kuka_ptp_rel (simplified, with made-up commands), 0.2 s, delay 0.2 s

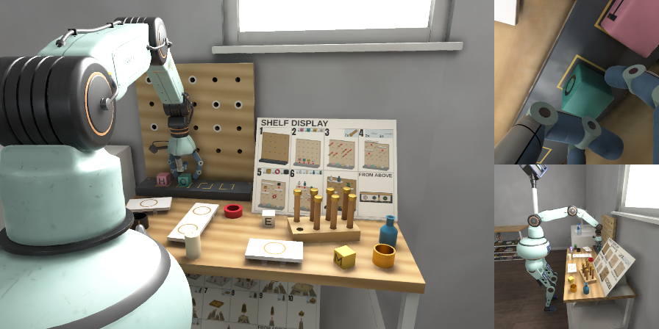R joints -7 67 56 -1 48 7, 653 80 63, 5 1 -100, 100 0 5, 53, tips 0 29 102, 32 19 147, -33 19 147. Torso joints 301. Base. Camera -424 -311 502, 93 15 -33, 15 -99 -2

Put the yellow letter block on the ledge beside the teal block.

PTP_REL {A1 0.30, A2 -2.95, A3 1.75, A4 0.50, A5 1.50, A6 -0.61}
GRIP(53.4)
